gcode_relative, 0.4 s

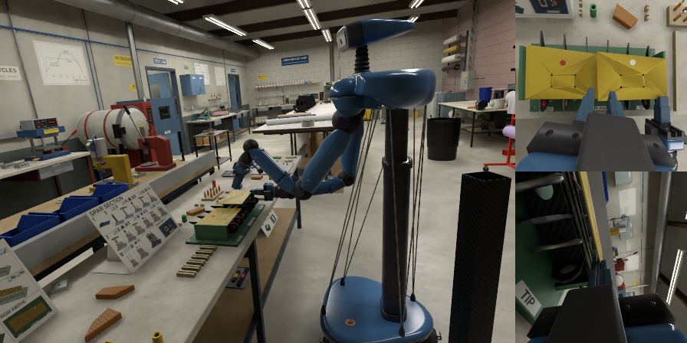R 630 -43 886, 100 9 1, -1 0 100, 2. L 631 153 989, 47 -4 -88, -8 -100 0, 26. Base. Camera -33 1493 1434, 36 -90 -25, -93 -35 -9

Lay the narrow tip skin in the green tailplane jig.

T1 G91 G1 X-0.2 Y-0.8 Z-6.4 A-0.1 B0.1 C-0.7 S0.0
